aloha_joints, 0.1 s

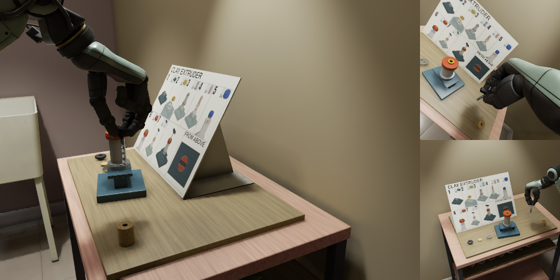R joints -31 -1 126 -2 -88 2, 469 246 208, 1 0 -100, 88 47 0, 9, tips 19 41 149, 31 69 150, 9 71 150, -13 51 67. Torso joints 806. Camera 544 -419 376, 14 95 -29, 99 -15 -1
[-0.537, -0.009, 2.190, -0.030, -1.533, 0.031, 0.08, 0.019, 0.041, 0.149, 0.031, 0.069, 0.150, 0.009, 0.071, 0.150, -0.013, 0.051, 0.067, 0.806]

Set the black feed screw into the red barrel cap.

[-0.528, 0.030, 2.181, 0.082, -1.569, -0.105, 0.00, 0.022, 0.057, 0.143, 0.029, 0.060, 0.147, 0.008, 0.063, 0.147, -0.013, 0.051, 0.068, 0.806]
